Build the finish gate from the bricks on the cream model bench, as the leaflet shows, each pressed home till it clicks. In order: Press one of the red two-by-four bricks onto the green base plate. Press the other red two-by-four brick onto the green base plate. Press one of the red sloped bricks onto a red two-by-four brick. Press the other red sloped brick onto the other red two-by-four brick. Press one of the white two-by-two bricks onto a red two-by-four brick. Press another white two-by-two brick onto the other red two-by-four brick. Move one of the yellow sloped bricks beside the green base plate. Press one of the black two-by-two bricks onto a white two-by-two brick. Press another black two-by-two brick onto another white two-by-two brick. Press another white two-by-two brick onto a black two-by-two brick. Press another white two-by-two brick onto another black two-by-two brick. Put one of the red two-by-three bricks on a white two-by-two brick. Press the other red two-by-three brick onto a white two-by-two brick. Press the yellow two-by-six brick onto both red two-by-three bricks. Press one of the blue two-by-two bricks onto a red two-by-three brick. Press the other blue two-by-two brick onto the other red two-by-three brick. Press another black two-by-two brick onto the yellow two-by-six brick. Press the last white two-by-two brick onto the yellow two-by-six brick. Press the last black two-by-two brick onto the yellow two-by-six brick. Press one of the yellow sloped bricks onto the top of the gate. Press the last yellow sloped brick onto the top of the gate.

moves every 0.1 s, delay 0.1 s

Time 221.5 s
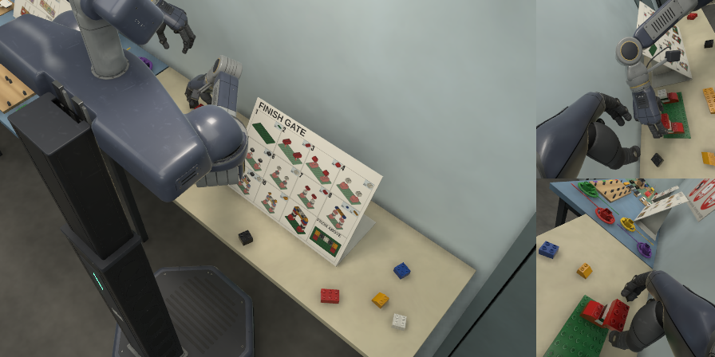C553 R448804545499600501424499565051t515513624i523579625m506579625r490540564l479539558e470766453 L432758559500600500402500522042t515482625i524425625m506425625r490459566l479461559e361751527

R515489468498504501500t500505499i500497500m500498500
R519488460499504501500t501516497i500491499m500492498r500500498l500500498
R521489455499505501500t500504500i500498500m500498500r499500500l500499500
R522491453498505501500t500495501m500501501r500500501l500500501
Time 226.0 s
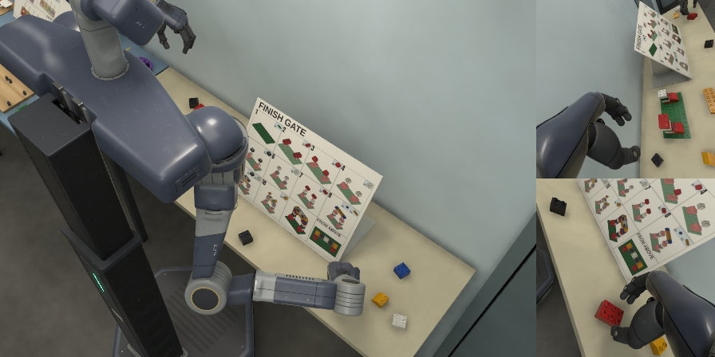C553 R542824399500600500508500600043t515518624i523575625m506576625r490540566l479539560e469771376 L432758559500600500402500522042t515482625i524425625m506425625r490459566l479461559e361751527

R499519500500500500500t500505500i500497500m500496500
R499516499t500506500i500496500m500495500
R499511499i500496500m500495500
R500505499t500505500i500496500m500495500
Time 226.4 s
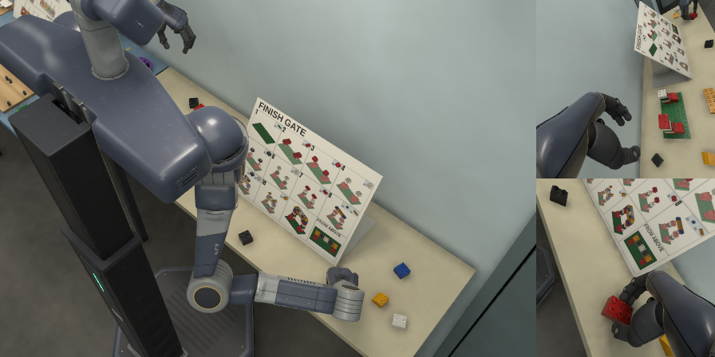C553 R542831399499600500508500600033t515523624i523571625m506571625r490540566l479539560e469772377 L433758559500600500402500522042t515482625i524425625m506425625r490459566l479461559e361751527

R500501499t500504500i500496500m500495500
Rt500504500i500496500m500495500
Rt499499500i500499501m500500499
R499497499t500512497i500496499m500494498r500500499l500500499
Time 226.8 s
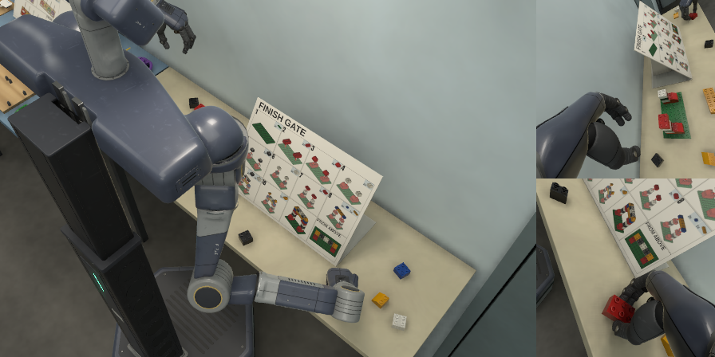C553 R542832399500600500508500600029t516524625i523568625m506568626r490540566l479539560e470772377 L433758559500600500402500522042t515482625i524425625m506425625r490459566l479461559e361751527

R499493499t502525492i499490497m500489495r500500497l500500497
R499487499t503533487i498485495m499484494l501500497
R499483501t503531488r500500497
R494483509499500500500t503531488i498485495m499483493r500500497l501501498
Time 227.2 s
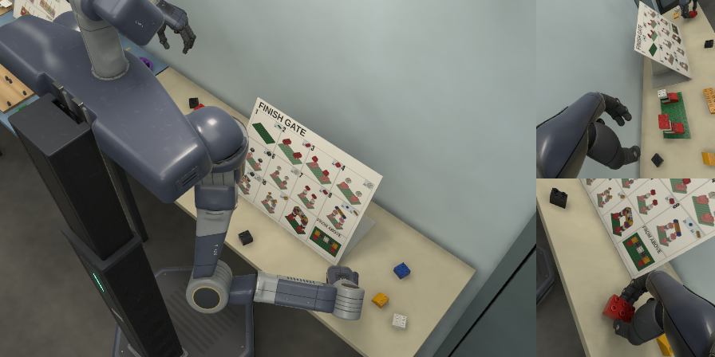C553 R542826399500600500508500600026t515527624i523568625m506568625r490540563l479539557e469771376 L433758559500600500402500522042t515482625i524425625m506425625r490459566l479461559e361751527

R487486519498501501500r500500497l500500498
R481485529r500500497l500500498
R476481536498501501500r500500497l500500498
R474479539498502502500
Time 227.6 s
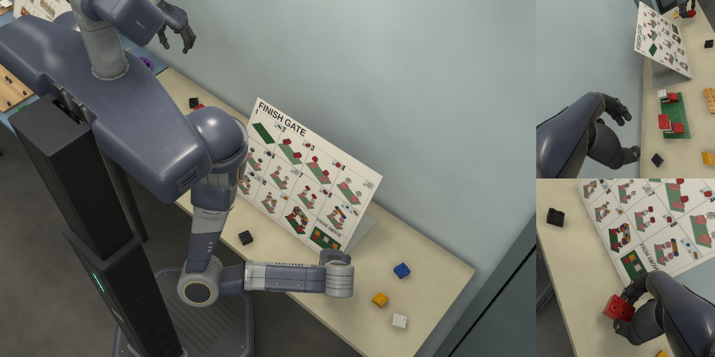C553 R534819411499600497509503599025t515527624i523568625m506567625r491540559l479540554e461773382 L433758559500600500402500522042t515482625i524425625m506425625r490459566l479461559e361751527

R473480541498502502500r500501498l500501498
R472481541
R472481541499501501500
R471481540498501502500m500484494r499501499l500501499
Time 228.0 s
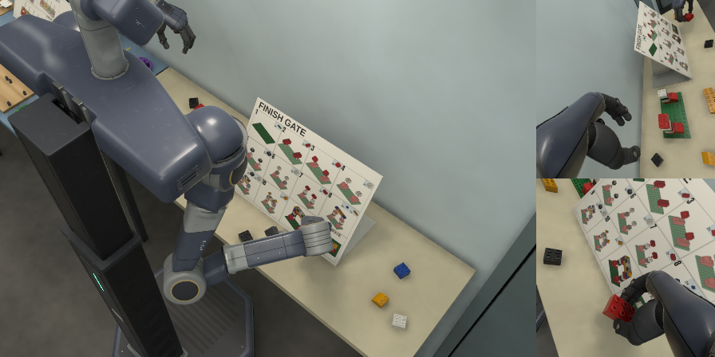C553 R522811429497600494512507599025t515527624i523568625m506567625r491541558l479541552e454770380 L432758559500600500402500522042t515482625i524425625m506425625r490459566l479461559e361751527

R471482540498501502500
R470483541499501502500
R470483541499502502500r500501499
R470484540498502501500
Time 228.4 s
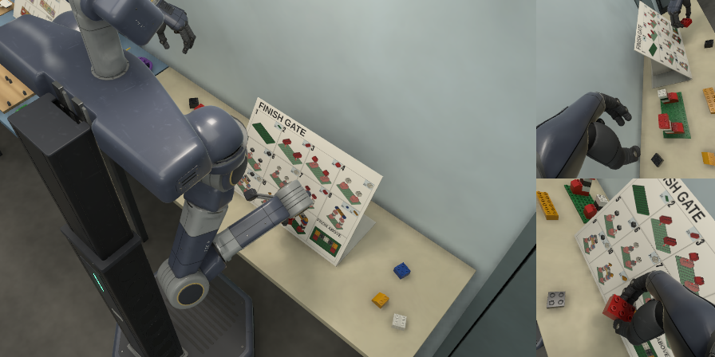C553 R509803448494599490514511599025t515527624i523568625m507568625r490542557l478541552e456770378 L432758559500600500402500522042t515482625i524425625m506425625r490459566l479461559e361751527

R469485540498501501500
R468485540499502502500
R468487540498502502500
R467488539498502502500
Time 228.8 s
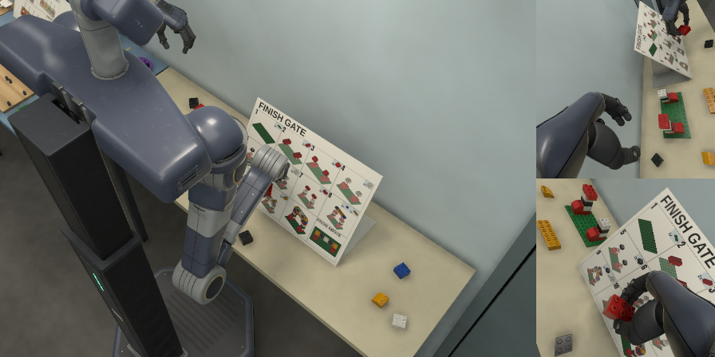C553 R495797466492599487516514598025t515527624i523568625m507568625r490542556l478541551e466775385 L432758559500600500402500522042t515482625i524425625m506425625r490459566l479461559e361751527

R466489539498502502500
R465492538499504501500
R465494538501506500500
R466496539502509499500
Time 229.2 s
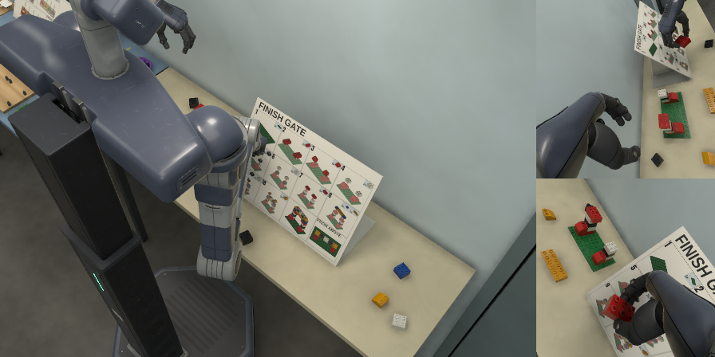C553 R479793484490598485521516596025t515527624i523568625m507568625r490542556l478541551e474779400 L432758559500600500402500522042t515482625i524425625m506425625r490459566l479461559e361751527

R469499542503512498500
R474503544504514497500
R480508546505514497500
R488514546505515497500
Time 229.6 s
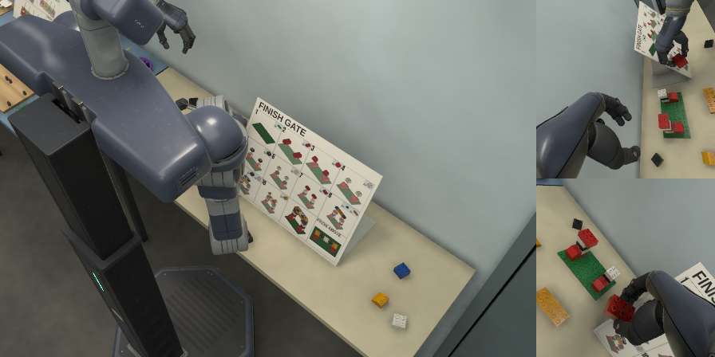C553 R467795504493599492541510591025t515527624i523568625m507568625r490542556l478541551e477780418 L432758559500600500402500522042t515482625i524425625m506425625r490459566l479461559e361751527

R496518545504515496500
R504521540504514496500
R509522534504513496500
R512519524503510497500
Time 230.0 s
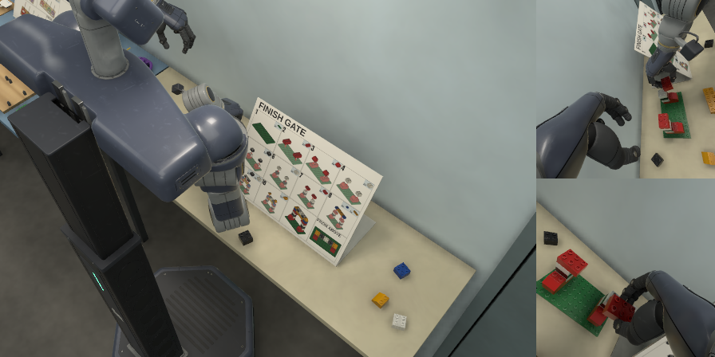C553 R468804523498600498560503580025t515527624i523568625m507568625r490542556l478541551e476777431 L432758559500600500402500522042t515482625i524425625m506425625r490459566l479461559e361751527

R511514515502507498500
R507508506
R503502500501501500500
hold
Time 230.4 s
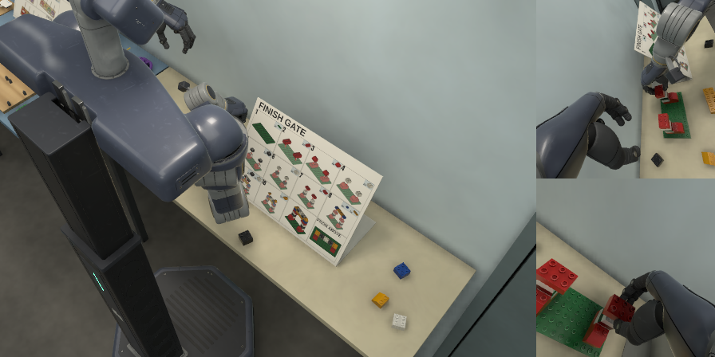C553 R471808527500600500565500576025t515527624i523568625m507568625r490542556l478541551e476776434 L432758559500600500402500522042t515482625i524425625m506425625r490459566l479461559e361751527

hold
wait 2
R501500498
hold
R501499498
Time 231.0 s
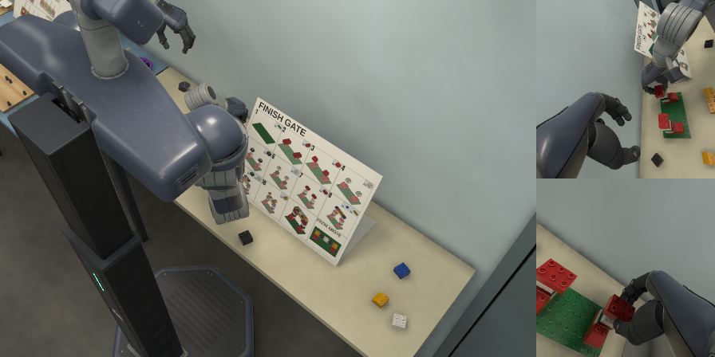C553 R471808527500600500565500576025t515527624i523568625m507568625r490542556l478541551e476776433 L432758559500600500402500522042t515482625i524425625m506425625r490459566l479461559e361751527

hold
hold
hold
R498504499
R497508499501498499500t504531488m498483493r500501499
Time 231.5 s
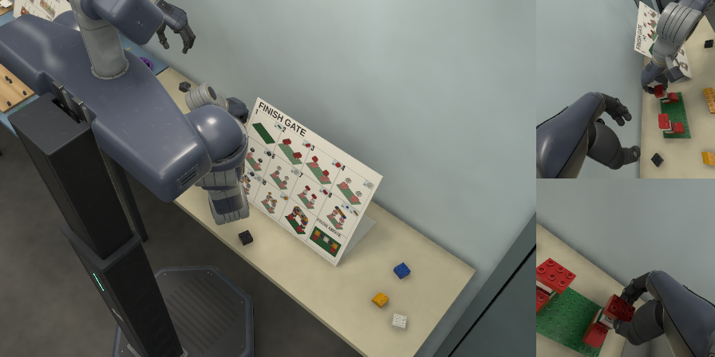C553 R471808527500600500565500576025t515527624i523568625m507568625r490542556l478541551e476776433 L432758559500600500402500522042t515482625i524425625m506425625r490459566l479461559e361751527

R497506500
R497502501
R498500498
R500500496
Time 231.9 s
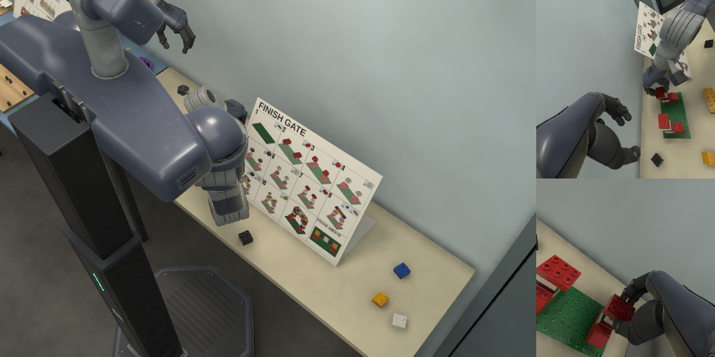C553 R470810528501600501563499577025t516527624i523568625m505567625r490543556l478541551e476776433 L432758559500600500402500522042t515482625i524425625m506425625r490459566l479461559e361751527

R502500498
R502500501i499484495m500485494
R499500500
R497501498
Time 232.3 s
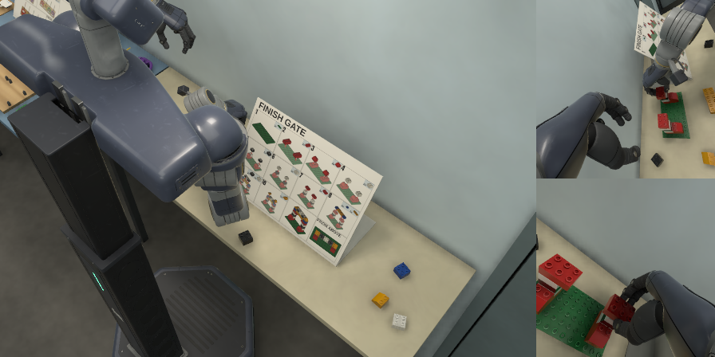C553 R470810528501600501563499578025t516527624i523568625m505567625r490543556l478541551e476777432 L432758559500600500402500522042t515482625i524425625m506425625r490459566l479461559e361751527

R498501497
R500502498
R501506499
R501509499
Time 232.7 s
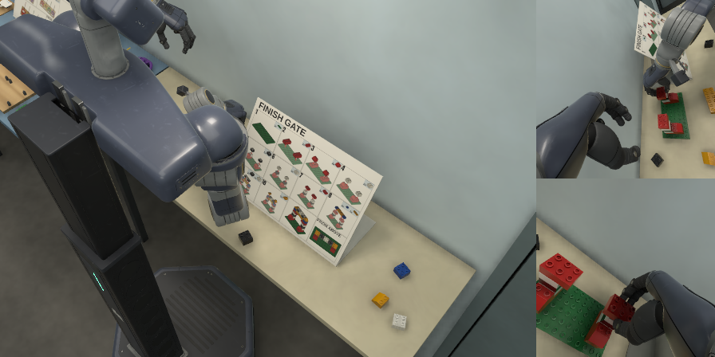C553 R470810527501600501563499578025t516527624i523568625m505567625r490543556l478541551e476777432 L432758559500600500402500522042t515482625i524425625m506425625r490459566l479461559e361751527

hold
R501506498t502531488
hold
hold
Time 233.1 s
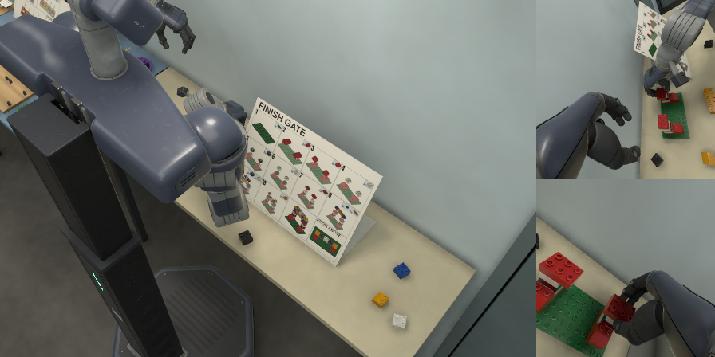C553 R470811527501600501563499578025t516527624i523567625m505567625r490543556l478541551e476777432 L432758559500600500402500522042t515482625i524425625m506425625r490459566l479461559e361751527

R501509498
R501511498t501524492i499489497m500489496
R501507498t501509498i500496499m500496499
R501502498t500499500i500501500m500501500
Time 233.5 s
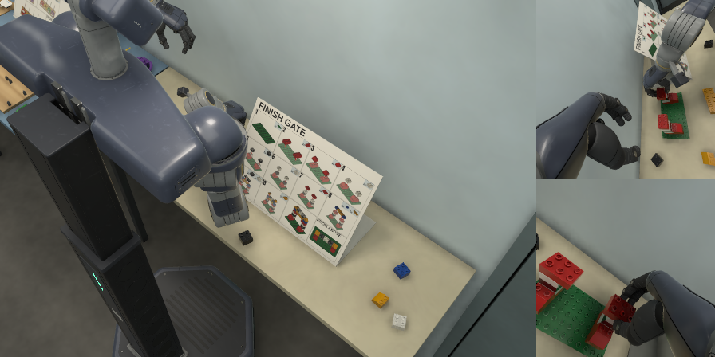C553 R470811528500600502563498577026t516526624i523567625m505567625r490543556l478541551e476777432 L432758559500600500402500522042t515482625i524425625m506425625r490459566l479461559e361751527

R500500498t500498500i500502500m500502500
R500498498t500498500i500503500m500503500
R500494498t500497500i500504500m500504500
R500489498t500493500i500506500m500506500r500498504l500499502
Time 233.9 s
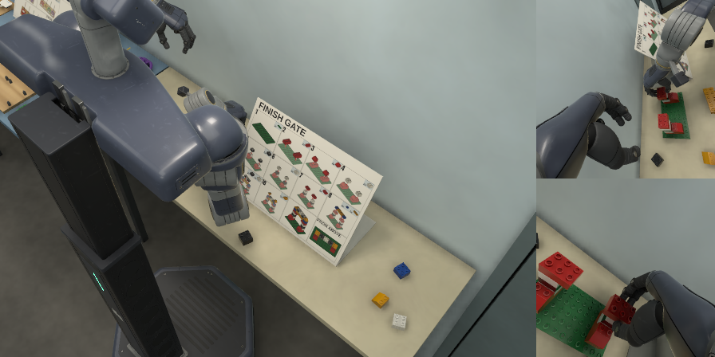C553 R470811528500600500563499577031t516523624i523570625m505569625r490543556l478541551e476777432 L432758560500600500402500522042t515482625i524425625m506425625r490459566l479461559e361751527

R500484499t499495500i500504500l500498505
R499481498m501503500r500498507l500499504
R492481494
R483484489500500499500r500500504l500500502
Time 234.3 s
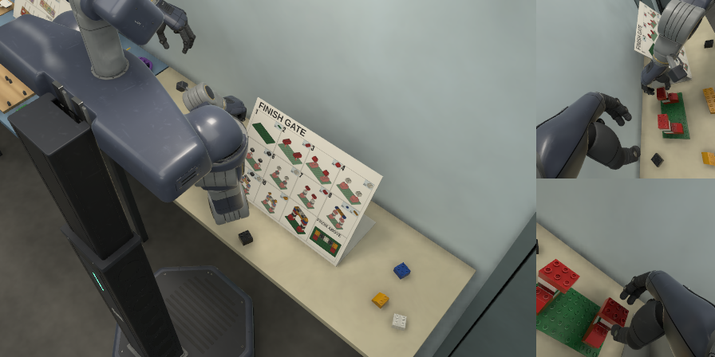C553 R469804527501600501563499577042t515518624i524575625m506575625r490540562l478540556e476776434 L432758559500600500402500522042t515482625i524425625m506425625r490459566l479461559e361751527

R473485482i500501500r500500502
R466488475500500498500r500500502
R462498471500500498500r500500502l501500502
R462510471500500498500
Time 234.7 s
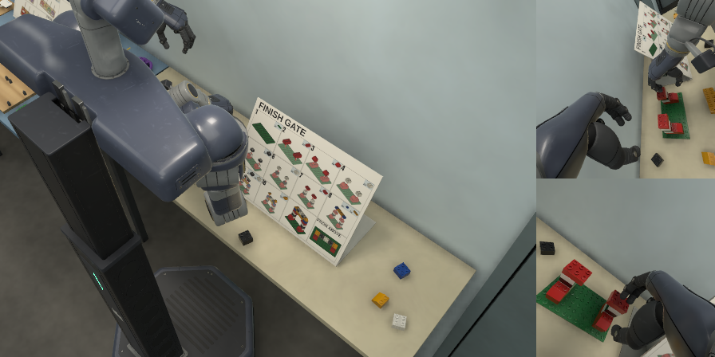C553 R457798518503600501563497578043t515518624i524576625m506575625r490540565l478540557e473777432 L432758559500600500402500522042t515482625i524425625m506425625r490459566l479461559e361751527

R467523472
R473532473500500501500l500499501
R480534477499501502500
R486533481499501503500
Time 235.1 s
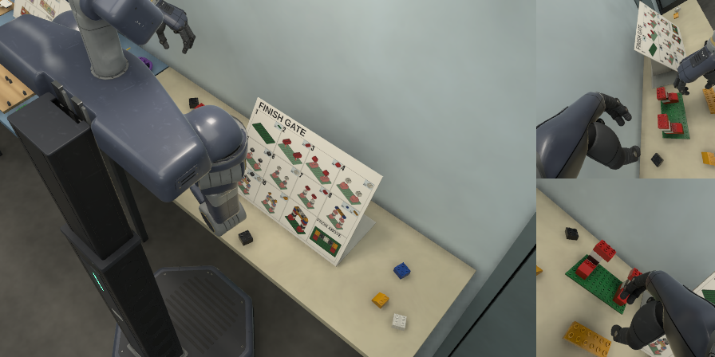C553 R444808508504600501563496577043t515518624i524576625m506575625r490540566l479539559e473778426 L432758559500600500402500522042t515482625i524425625m506425625r490459566l479461559e361751527

R492528487
R497522492499500502500
R499512496
hold
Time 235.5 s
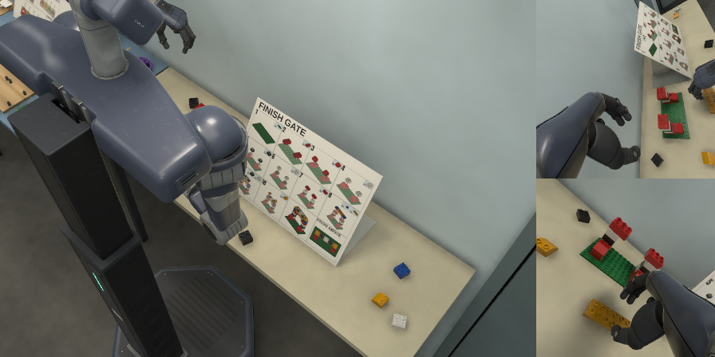C553 R440821502500600500564500577043t515518624i524576625m506575625r490540566l478539560e474779422 L432758559500600500402500522042t515482625i524425625m506425625r490459566l479461559e361751527

hold
hold
R499506499501501500500
R498513499
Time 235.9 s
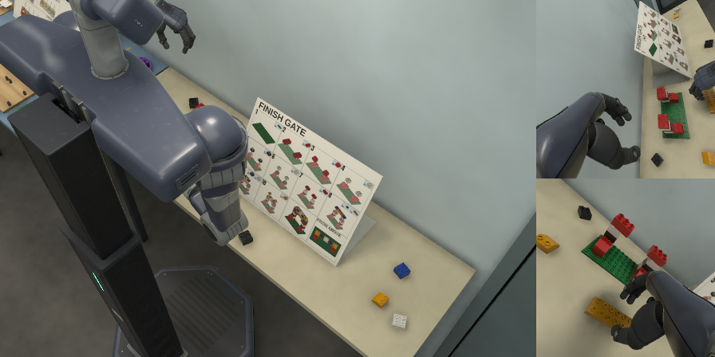C553 R440822502500600500565500576043t515518624i524576625m506575625r490540566l478539560e474779422 L432758559500600500402500522042t515482625i524425625m506425625r490459566l479461559e361751527

R499518498
R500519498t500504500i500497500m500496500
R500515499t500505500i500496500
R500510499m500496500
